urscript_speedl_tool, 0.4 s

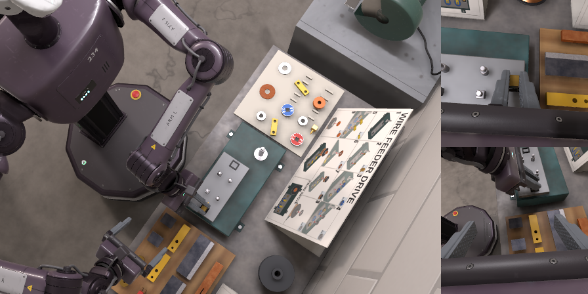R -198 1199 42, 45 69 56, 78 0 -62, 110. L -54 1314 129, 56 73 -38, -56 1 -83, 13. Base. Camera 1401, 0 97 23, 100 0 0

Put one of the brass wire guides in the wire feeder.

speedl(in_tool([0.000, 0.000, 0.000, 0.00, 0.00, 0.00]), a=5) # right
rq_move(0) # right
speedl(in_tool([-0.005, -0.001, 0.006, 0.00, 0.00, 0.00]), a=5) # left
rq_move(255) # left
set_base([0.000, 0.000, 0.000])
